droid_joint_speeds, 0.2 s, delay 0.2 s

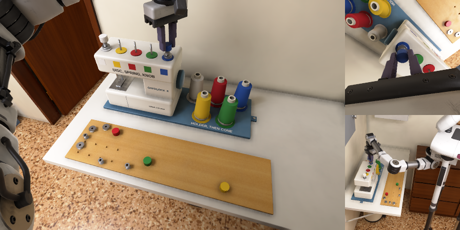R joints -58 97 78 91 -98 -101 74, 765 114 281, 0 0 -100, -95 32 0, 25. Torso joints 656. Base. Camera 324 -201 588, 54 37 -76, 55 -83 -1

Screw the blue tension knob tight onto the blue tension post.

[0.02, -0.08, -0.07, 0.00, 0.08, -0.08, 2.13, 0.84, 0.001, 0.000, 0.000, 0.00]
